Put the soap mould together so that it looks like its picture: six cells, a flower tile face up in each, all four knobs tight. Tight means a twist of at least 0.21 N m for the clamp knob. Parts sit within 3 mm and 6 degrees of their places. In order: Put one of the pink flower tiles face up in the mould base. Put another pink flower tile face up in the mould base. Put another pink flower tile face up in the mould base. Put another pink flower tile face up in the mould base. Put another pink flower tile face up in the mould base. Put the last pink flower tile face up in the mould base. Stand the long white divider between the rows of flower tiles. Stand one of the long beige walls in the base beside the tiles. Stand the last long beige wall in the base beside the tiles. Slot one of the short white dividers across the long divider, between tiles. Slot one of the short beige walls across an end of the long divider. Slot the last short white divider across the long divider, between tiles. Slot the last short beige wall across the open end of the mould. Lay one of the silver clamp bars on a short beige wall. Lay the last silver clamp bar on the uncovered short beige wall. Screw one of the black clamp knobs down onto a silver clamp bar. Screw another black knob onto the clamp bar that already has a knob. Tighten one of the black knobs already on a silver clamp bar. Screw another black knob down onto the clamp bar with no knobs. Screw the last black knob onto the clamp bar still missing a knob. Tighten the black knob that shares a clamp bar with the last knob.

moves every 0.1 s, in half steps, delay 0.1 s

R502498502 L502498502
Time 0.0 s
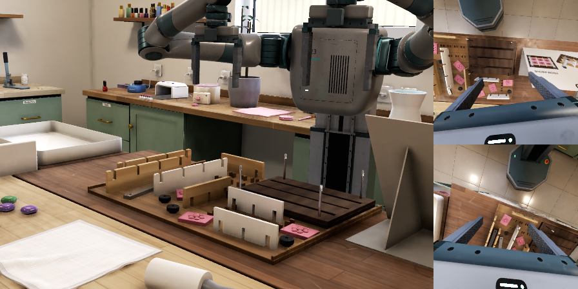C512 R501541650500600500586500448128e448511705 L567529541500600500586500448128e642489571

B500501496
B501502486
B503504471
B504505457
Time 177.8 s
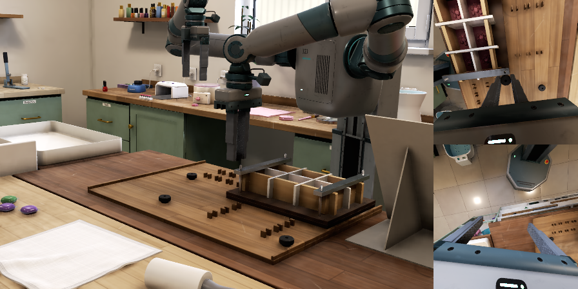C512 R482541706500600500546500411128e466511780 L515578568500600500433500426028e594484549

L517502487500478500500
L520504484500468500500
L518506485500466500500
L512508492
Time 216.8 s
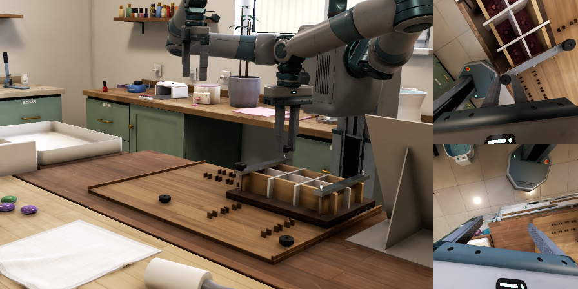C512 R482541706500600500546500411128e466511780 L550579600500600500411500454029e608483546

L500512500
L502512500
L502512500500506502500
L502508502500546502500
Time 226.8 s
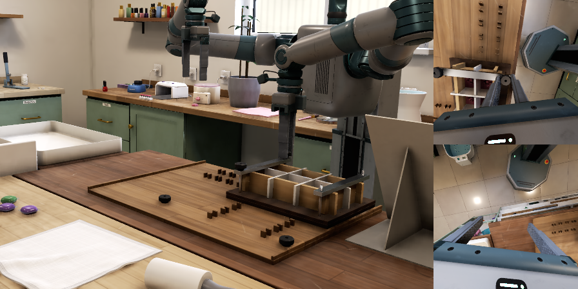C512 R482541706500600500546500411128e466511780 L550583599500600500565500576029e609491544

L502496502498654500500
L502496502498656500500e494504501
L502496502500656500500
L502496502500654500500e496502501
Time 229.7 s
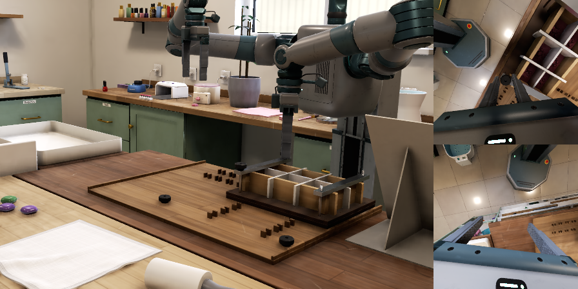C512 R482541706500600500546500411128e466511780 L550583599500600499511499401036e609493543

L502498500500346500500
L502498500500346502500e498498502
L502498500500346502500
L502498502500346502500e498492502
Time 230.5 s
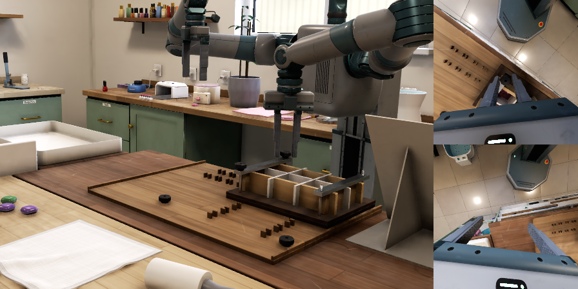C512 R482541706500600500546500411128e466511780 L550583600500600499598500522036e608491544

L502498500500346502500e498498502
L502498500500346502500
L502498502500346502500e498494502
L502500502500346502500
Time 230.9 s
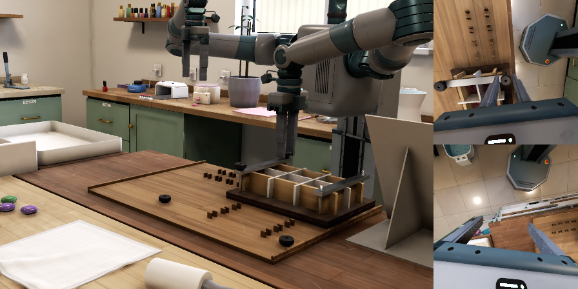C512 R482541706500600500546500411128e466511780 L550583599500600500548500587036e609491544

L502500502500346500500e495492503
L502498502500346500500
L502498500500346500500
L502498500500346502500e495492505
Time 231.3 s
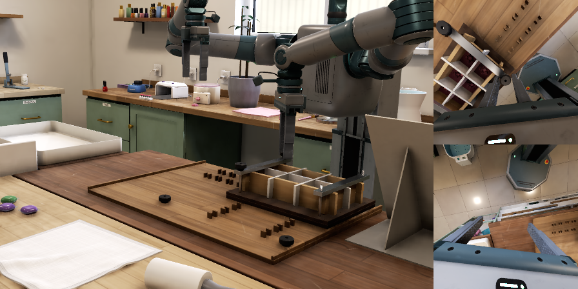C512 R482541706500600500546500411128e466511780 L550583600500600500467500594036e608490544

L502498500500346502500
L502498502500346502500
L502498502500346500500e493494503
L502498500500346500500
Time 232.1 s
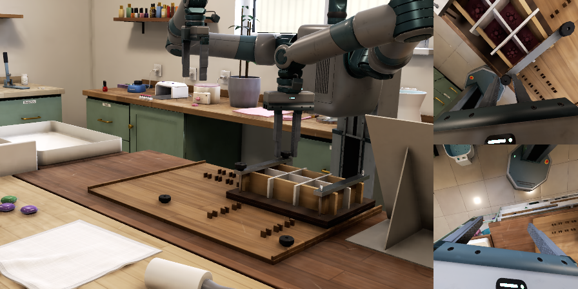C512 R482541706500600500546500411128e466511780 L550583599500600500408500462036e608488544

hold
hold
hold
L502498500500500500464
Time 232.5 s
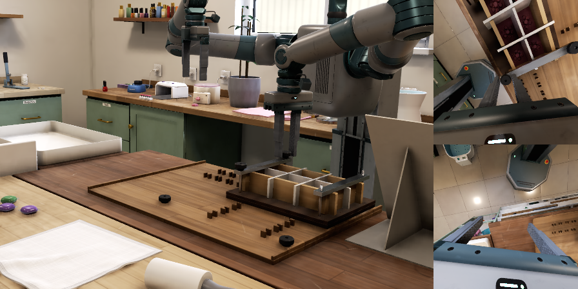C512 R482541706500600500546500411128e466511780 L550583600500600500412500452036e608488545

hold
hold
hold
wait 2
L502498500500508500500
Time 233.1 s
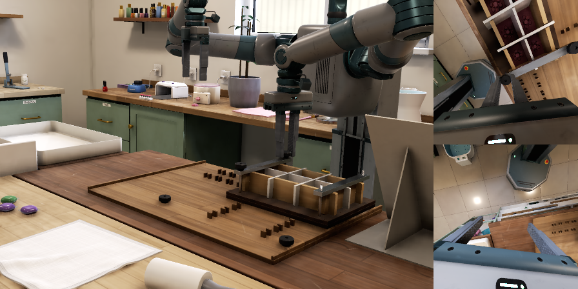C512 R482541706500600500546500411128e466511780 L550583600500600500412500452028e608488545

L502498500500546500500
L502498500500592500500
L502498500500630500500e496504501
L502498500500646500500
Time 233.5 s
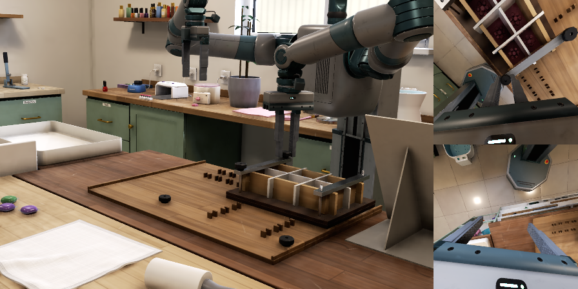C512 R482541706500600500546500411128e466511780 L550583600500600500401500487028e608489544

L502498500500652500500
L502498500498654500500e494504501
L502498500498654500500
L500498502498654500500e491498502
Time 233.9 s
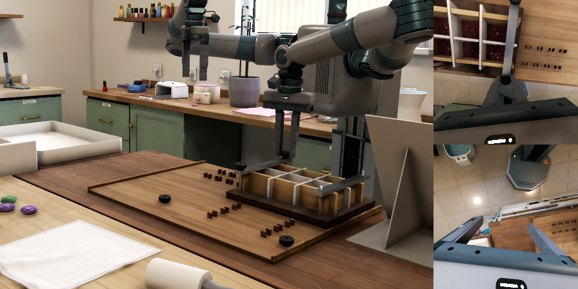C512 R482541706500600500546500411128e466511780 L550583600500600500424500565028e609490544

L500498502498654500500
L500498502498654500500
L500498502500654500500e494504501
L500498502500654500500
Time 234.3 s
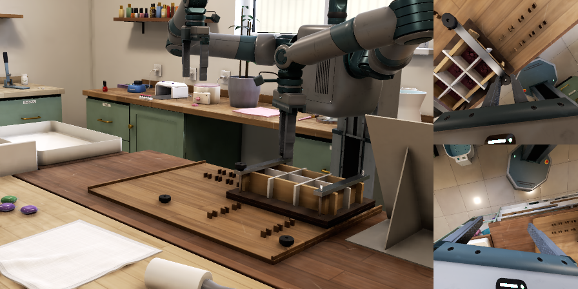C512 R482541706500600500546500411128e466511780 L550583600500600500498500600028e609491544

L500498502498654500500
L500498502498654500500e494502501
L500498502498654500500
L500498502498654500500e494500501
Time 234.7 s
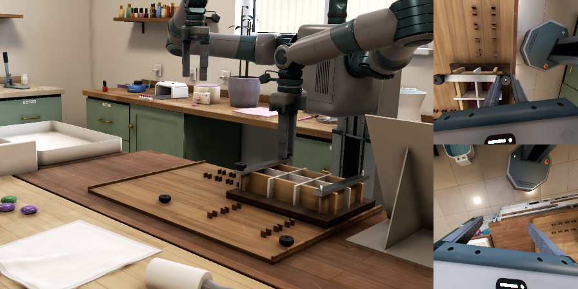C512 R483541706500600500546500411128e466511780 L550583599500600500573500568028e609491544

L502498502498654500500
L502498502500654500500e496500501
L502498502500654500500
L502498502500654500500
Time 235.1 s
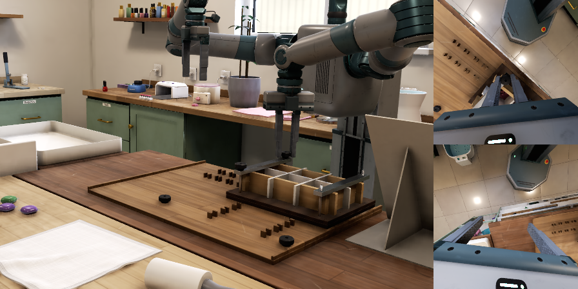C512 R482541706500600500546500411128e466511780 L550583599500600500600500502028e609492543

L502498502500654500500e493502503
L502500502500654500500
L502500502500656500500
L502500502500656500500e496506499
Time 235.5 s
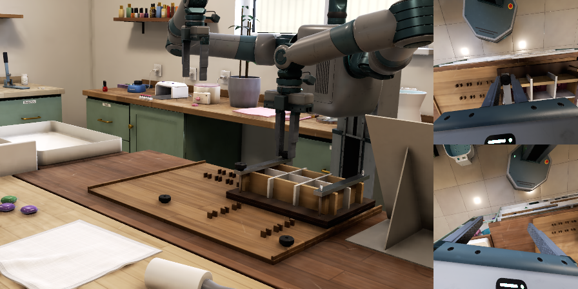C512 R482541706500600500546500411128e466511780 L550583599500600500560500420028e609492543

L502500502500654500500
L502500502500654500500e493500503
L502500502500654500500
L502500502500646500500
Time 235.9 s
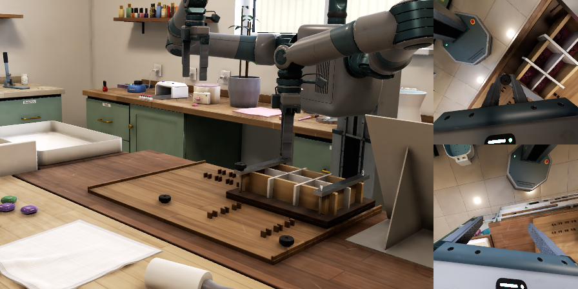C512 R482541706500600500546500411128e466511780 L550583600500600500480500402028e609493543

L502500502500608500500
hold
hold
L502500502500508500500
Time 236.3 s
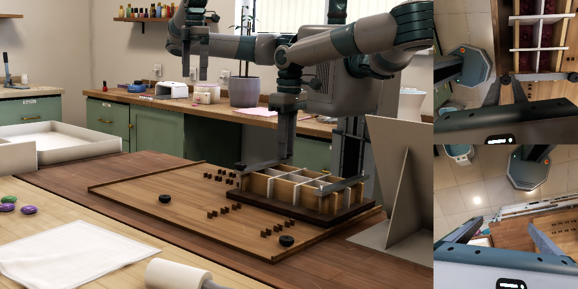C512 R482541706500600500546500411128e466511780 L550583600500600500438500422028e609494543

hold
hold
hold
L502498500500498500514
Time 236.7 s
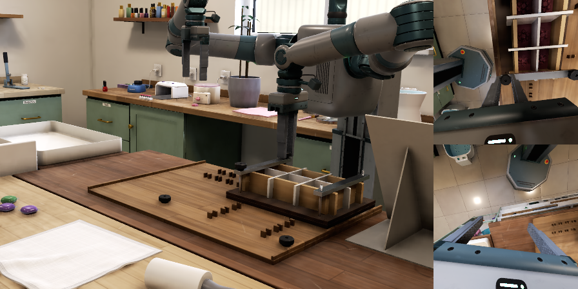C512 R482541706500600500546500411128e466511780 L550583600500600500437500423028e609494543

L502498500500498500508
L502498500
hold
hold
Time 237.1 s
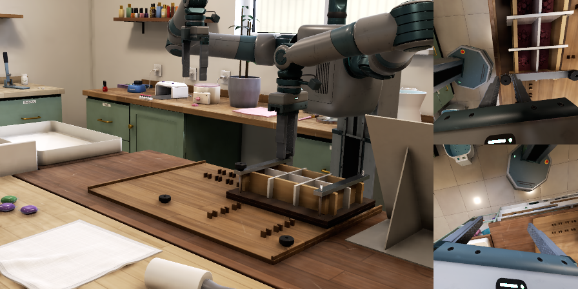C512 R482541706500600500546500411128e466511780 L550583600500600500437500422036e609494543

hold
L502498502498476500500e494492501
L502498502500430500500
L502498502500388500500e493488505
L502500502500360500500
L502500500500350500500
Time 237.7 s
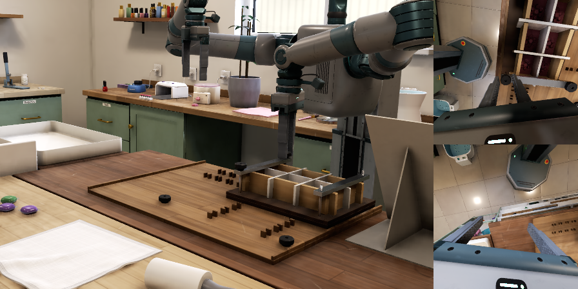C512 R482541706500600500546500411128e466511780 L550583600500600500470500405036e609493543

L502500500500346500500e496498501
L502498500500346500500
L502498502500346500500e496496501
L502498502500346502500
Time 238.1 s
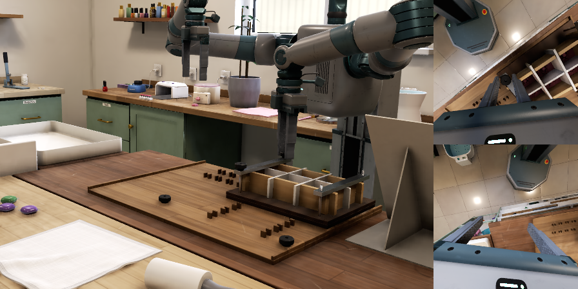C512 R482541706500600500546500411128e466511780 L550583599500600500551500414036e609493543

L502498502500346502500e495496503
L502498500500346502500
L502498500500346500500e495492503
L502498500500346500500
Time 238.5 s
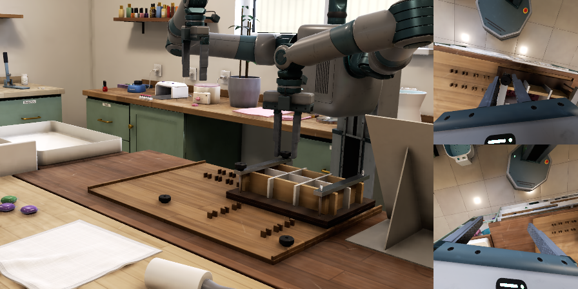C512 R482541706500600500546500411128e466511780 L550583600500600500598500480036e609492543

L500498502500346500500e493492503
L502498502500346500500
L502498502500346502500e495494503
L502498500500346502500
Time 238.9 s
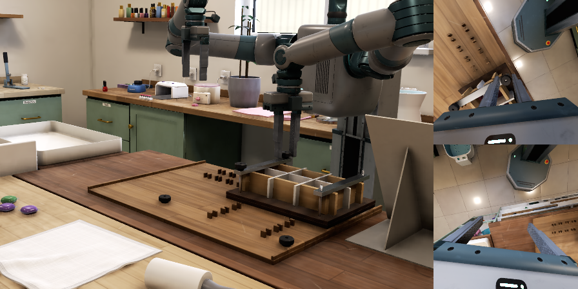C512 R482541706500600500546500411128e466511780 L549583600500600500586500551036e608491544

L502498500500346502500e497494503
L502498500500346500500
L502500502500346500500e493496503
L502498502500346500500
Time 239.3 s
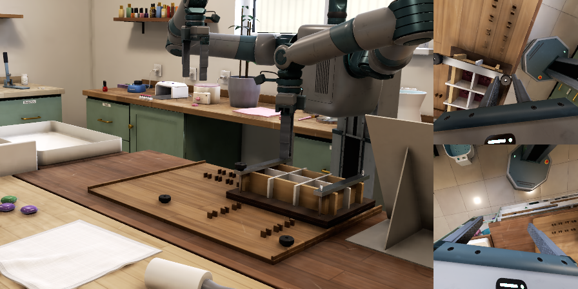C512 R482541706500600500546500411128e466511780 L550583600500600500508500600036e608490544

L502498502500346502500e495494503
L502498500500346502500
L502498500500346502500e495492505
L502498500500346500500
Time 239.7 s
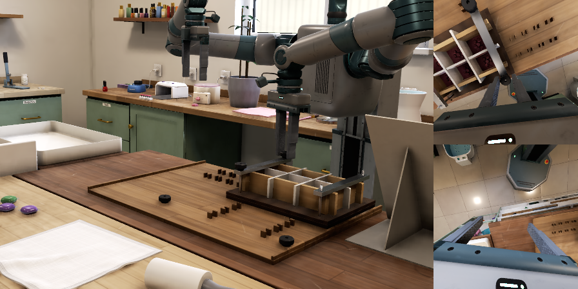C512 R482541706500600500546500411128e466511780 L550583600500600500439500580036e608490544

L502498500500346500500
L502498502500346500500e493494503
L502500502500346500500
L502500502500370500500
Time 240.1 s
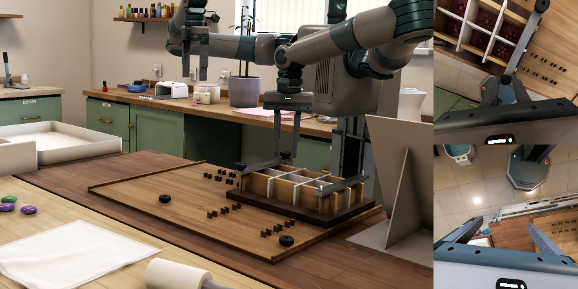C512 R482541706500600500546500411128e466511780 L550583600500600500400500497036e608489544

L502498500500414500500
L502498500
hold
hold
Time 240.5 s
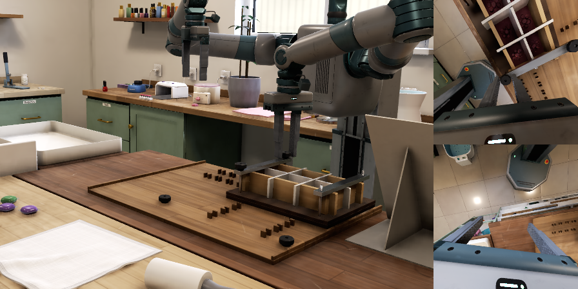C512 R482541706500600500546500411128e466511780 L550583600500600500412500452036e608489544

hold
L502498502500500500464
hold
hold
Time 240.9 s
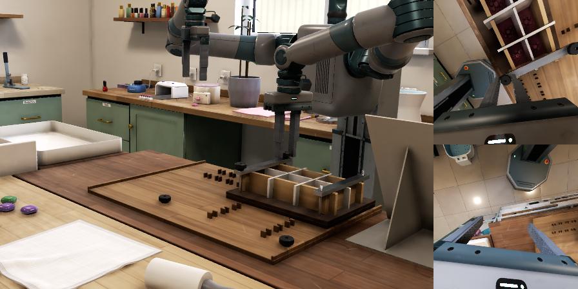C512 R482541706500600500546500411128e466511780 L550583600500600500413500451029e608489544

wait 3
L502498500500508500500
L502498500500548500500e495496503
L502498500500594500500
L502498500500630500500e498498502
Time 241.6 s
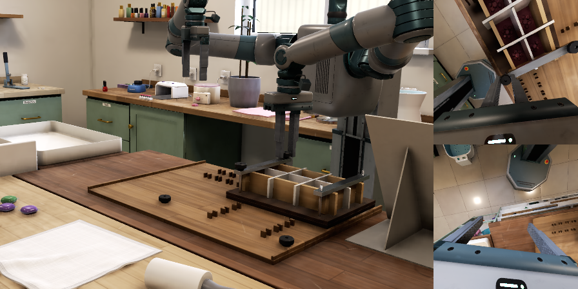C512 R482541706500600500546500411128e466511780 L550583600500600500410500456029e608489544

L502498500500646500500
L502498500500652500500
L502498500500654500500e498504500
L502498500500654500500
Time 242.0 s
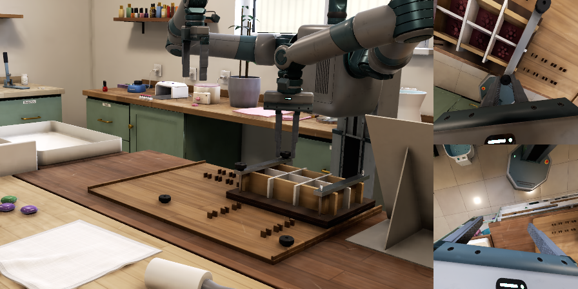C512 R482541706500600500546500411128e466511780 L550583600500600500407500538029e609490544

L502498500498654500500
L502498500498654500500e494502501
L502498500498654500500
L502498502498654500500
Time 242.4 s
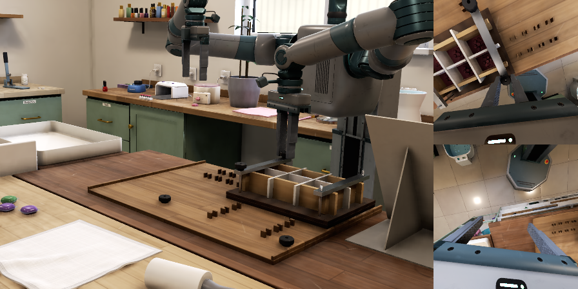C512 R482541706500600500546500411128e466511780 L550583600500600500457500590029e609491544

L502498502498654500500e494502501
L502498502498654500500
L502498502498656500500e494498501
L502498502498656500500
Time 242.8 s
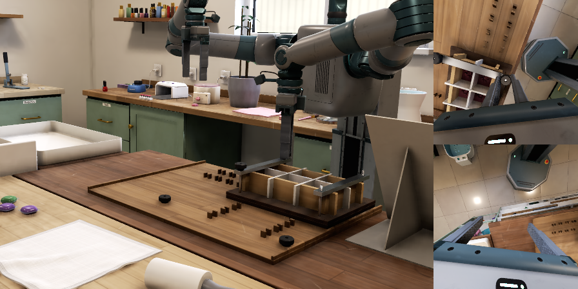C512 R482541706500600500546500411128e466511780 L550583599500600500548500588029e609491544

L502498502498656500500e494500501
L502498502500654500500
L502498502500654500500e496502501
L502498502500654500500
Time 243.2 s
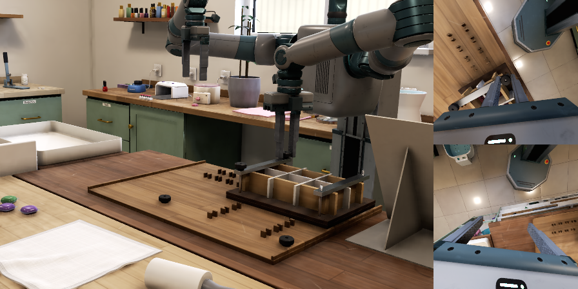C512 R482541706500600500546500411128e466511780 L550583599500600500597500522029e609492543

L502498502500654500500
L502498502500654500500e496504501
L502498502500654500500
L502498502500654500500e496500501
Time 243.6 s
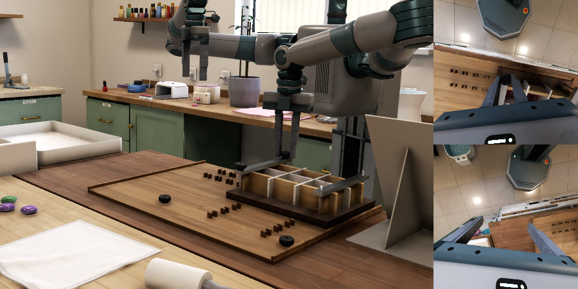C512 R482541706500600500546500411128e466511780 L550583599500600500582500442029e609492543

L502498502500654500500
L502498502500654500500e496502501
L502498502500656500500
L502498502500656500500e496502501
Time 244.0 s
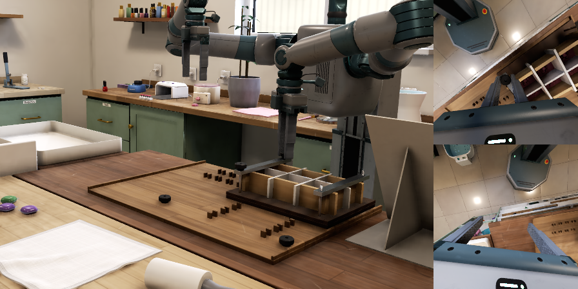C512 R482541706500600500546500411128e466511780 L550583600500600500511500401029e609493543

L502498500498648500500
L502498500498608500500
hold
hold
